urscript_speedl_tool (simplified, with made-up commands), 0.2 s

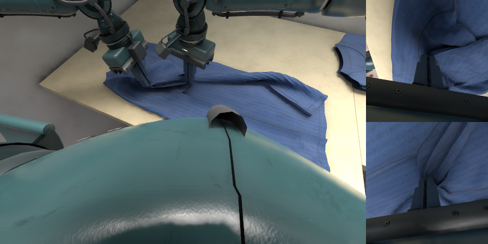R 20 335 335, 1 100 0, -81 1 58, 2. L -111 333 314, 29 95 -12, 38 0 93, 3. Base. Head 12 62. Camera 1155, 0 88 47, 100 0 0

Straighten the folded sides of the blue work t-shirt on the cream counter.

right: speedl(in_tool([0.002, 0.000, 0.005, 0.00, 0.00, 0.00]), a=5)
right: rq_move(254)
left: speedl(in_tool([0.002, -0.001, 0.010, 0.00, 0.00, 0.00]), a=5)
left: rq_move(244)
set_base([0.000, 0.000, 0.00])
set_head([0.00, 0.00])
